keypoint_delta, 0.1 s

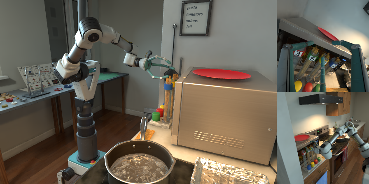R 184 162 1011, 81 9 -58, -58 -2 -82, 74, tips 0 -44 200, 37 22 199, -38 22 199. Base. Camera 1384, 0 29 96, 100 -2 0

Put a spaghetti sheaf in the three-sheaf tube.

R451501478495546533527522527t500500500i500500499m500500500 B500500500
